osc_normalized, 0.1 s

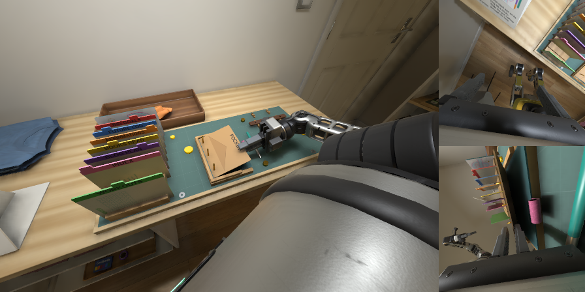R 283 -313 77, 36 90 -24, -9 -22 -97, 14. L 298 249 364, 0 0 -100, 0 -100 0, 110. Base. Head -41 48. Camera 99 -52 427, 51 -45 -74, -66 -75 0

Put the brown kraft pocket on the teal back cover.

[-0.007, -0.023, 0.000, 0.000, 0.000, 0.000, 0.75, 0.000, 0.000, 0.000, 0.000, 0.000, 0.000, -1.00, 0.000, 0.000, 0.000, 0.000, 0.000]
